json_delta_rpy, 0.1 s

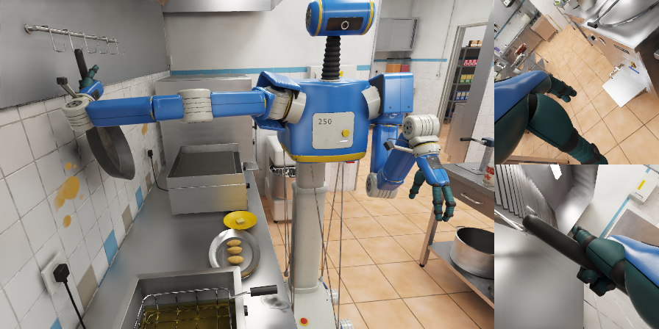R 100 -886 736, -59 -76 27, -76 64 12, 0, tips 63 97 79, 22 36 69, 6 34 56. L 468 140 402, 0 1 -100, -100 0 0, 96, tips 15 12 123, 21 -106 124, 4 -106 125. Base. Camera 1085 -393 793, -93 6 -37, 8 100 -2

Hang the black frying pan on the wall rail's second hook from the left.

{"right": {"position": {"x": 1.3, "y": -0.9, "z": 0.4}, "rotation": {"roll": -0.9, "pitch": -0.1, "yaw": 0.2}}}
